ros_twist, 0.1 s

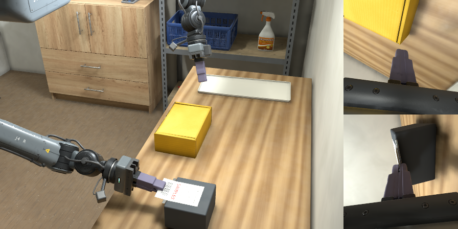R 535 -316 80, 99 -1 -17, -17 0 -99, 1. L 532 184 162, 27 -39 -88, 1 91 -41, 0. Base. Camera 809 -1057 784, -26 81 -52, 96 29 -2

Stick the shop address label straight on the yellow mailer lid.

right_twist: {linear: {x: 0.000, y: 0.000, z: 0.000}, angular: {x: 0.00, y: 0.00, z: 0.00}}
right_gripper: {position: 0.000}
left_twist: {linear: {x: 0.000, y: 0.000, z: 0.000}, angular: {x: 0.00, y: 0.00, z: 0.00}}
left_gripper: {position: 0.000}
cmd_vel: {linear: {x: 0.000, y: 0.000}, angular: {z: 0.00}}
